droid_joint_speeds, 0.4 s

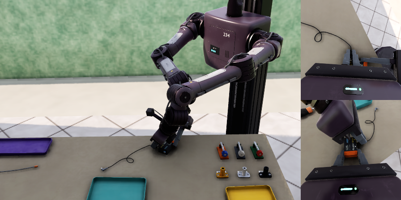R joints 70 -4 -78 67 -39 -52 102, 635 194 20, 72 27 -64, 35 -94 0, 39. L joints 94 19 -108 31 -67 44 43, 695 173 23, 10 -52 -85, -94 -34 10, 5. Torso joints 584. Camera 1340 1027 850, -52 -69 -50, -79 62 -4

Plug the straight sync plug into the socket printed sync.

[0.00, 0.03, 0.01, 0.03, -0.01, 0.00, 0.00, 0.75, 0.02, 0.01, -0.04, 0.00, -0.04, -0.01, -0.01, 1.00, 0.000]
